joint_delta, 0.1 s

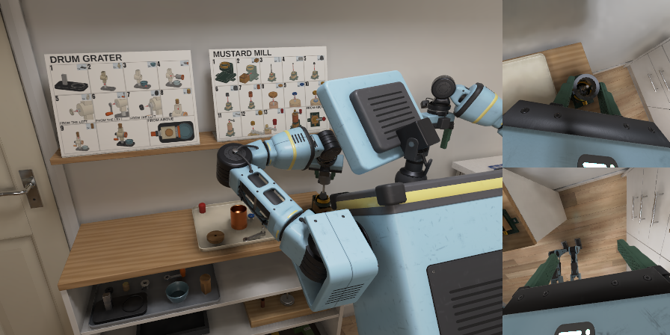R joints 163 58 -95 100 118 -115 47, 437 -334 275, 0 0 -100, 0 -100 0, 110. L joints 144 29 -91 116 77 -70 -118, 521 21 172, 54 -30 -78, -50 -87 -1, 43. Torso joints 329. Base. Camera -441 551 674, 89 -23 -40, -26 -97 -1

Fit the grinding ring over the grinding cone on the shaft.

L466503478522447515527494 B500500500
